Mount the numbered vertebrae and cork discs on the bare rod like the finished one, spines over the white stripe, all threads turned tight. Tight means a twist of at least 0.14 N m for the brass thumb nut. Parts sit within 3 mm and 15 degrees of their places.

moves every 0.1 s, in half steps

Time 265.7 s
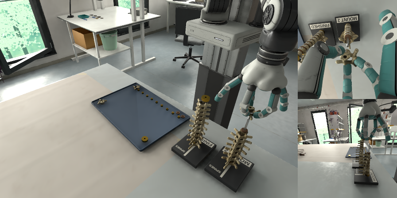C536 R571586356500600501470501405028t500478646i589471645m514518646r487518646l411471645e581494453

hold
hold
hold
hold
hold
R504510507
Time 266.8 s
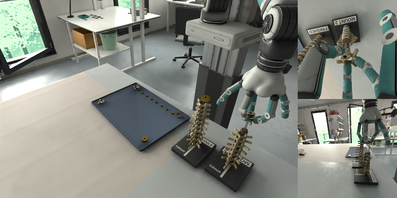C536 R572590356500600500459500409028t500478646i589471645m514518646r487518646l411471645e582494453

R498502504500536500500
R497502505500536500500
R497504505500534500500
R500504506498530501500
R501502504498518501500
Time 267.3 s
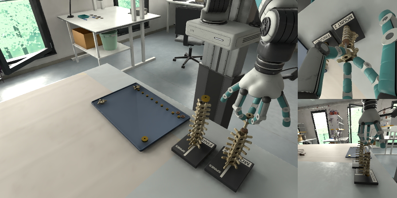C536 R571592356500600501434501425023t500480645i589471645m512516645r489515644l411471645e582494452

R500500503t500508496m495494496r503495498
Rt500507497m496495497r501499500
Rt500502499i502500499m498498499r498503502l498499499
R498502501t500501500i506498497m499499500r497505503l494498497
R498516501i509498495l492497495
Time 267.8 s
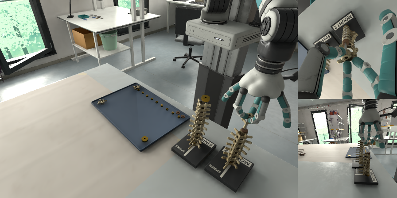C536 R571592356500600500430500429019t500480645i590470645m511515645r492511643l409470644e582494452

R500532503i508497495r498502502l492497495
R500550503i506498496r498503502
R501566504l496499498
R501576504i503499498
R502580506i503499498l497499498
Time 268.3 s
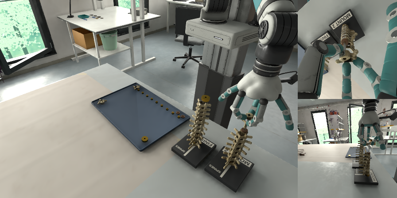C536 R570595356498600498430497429023t500473648i599468639m513516646r491508634l400468639e581497451

R509572508t500510496i503499498l497499498
R513560510505500496500t500511495m495499498
Rt500511495m496498498l499500499
Ri500500501m494498497r489512519l501500500
Rt500510495i499501501m493497497r489511519l502501501
